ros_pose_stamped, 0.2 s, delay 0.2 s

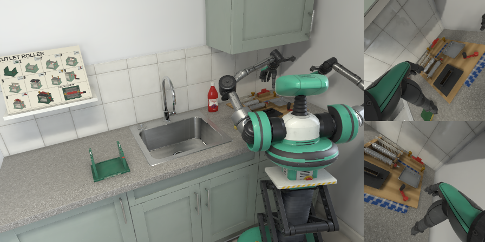R 558 -315 1109, -1 1 -100, 98 18 0, 96, tips 15 -12 123, 21 106 124, 4 106 125, -13 107 122, -28 104 102. L 497 -14 1195, 0 0 -100, -100 0 0, 96, tips 15 12 123, 21 -106 124, 4 -106 125, -13 -107 122, -28 -104 102. Base. Camera -1050 591 1805, 88 -2 -47, -6 -100 -7
right_pose: {position: {x: 0.5576, y: -0.3147, z: 1.1092}, orientation: {x: -0.640, y: -0.769, z: -0.002, w: 0.005}}
right_gripper: {position: 0.0960}
right_thumb: {thumb_x: 0.0149, thumb_y: -0.0120, thumb_z: 0.1231}
right_index: {index_x: 0.0211, index_y: 0.1057, index_z: 0.1242}
right_middle: {middle_x: 0.0039, middle_y: 0.1063, middle_z: 0.1253}
right_ring: {ring_x: -0.0125, ring_y: 0.1067, ring_z: 0.1216}
right_little: {little_x: -0.0282, little_y: 0.1044, little_z: 0.1022}
left_pose: {position: {x: 0.4971, y: -0.0136, z: 1.1951}, orientation: {x: 0.707, y: -0.707, z: 0.000, w: 0.001}}
left_gripper: {position: 0.0960}
left_thumb: {thumb_x: 0.0151, thumb_y: 0.0120, thumb_z: 0.1231}
left_index: {index_x: 0.0211, index_y: -0.1057, index_z: 0.1242}
left_middle: {middle_x: 0.0040, middle_y: -0.1062, middle_z: 0.1253}
left_ring: {ring_x: -0.0125, ring_y: -0.1069, ring_z: 0.1216}
left_little: {little_x: -0.0281, little_y: -0.1044, little_z: 0.1022}
base: {forward: 0.0000, left: 0.0000, turn_left: 0.000}

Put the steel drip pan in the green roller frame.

right_pose: {position: {x: 0.5576, y: -0.3158, z: 1.1089}, orientation: {x: -0.640, y: -0.769, z: -0.003, w: 0.006}}
left_pose: {position: {x: 0.5261, y: -0.0150, z: 1.1662}, orientation: {x: 0.728, y: -0.686, z: 0.000, w: 0.000}}
left_gripper: {position: 0.0884}
left_thumb: {thumb_x: 0.0151, thumb_y: 0.0029, thumb_z: 0.1241}
left_index: {index_x: 0.0211, index_y: -0.0960, index_z: 0.1253}
left_middle: {middle_x: 0.0040, middle_y: -0.0966, middle_z: 0.1253}
left_ring: {ring_x: -0.0125, ring_y: -0.0971, ring_z: 0.1216}
left_little: {little_x: -0.0281, little_y: -0.0978, little_z: 0.1058}
base: {forward: 0.0000, left: -0.0002, turn_left: 0.000}
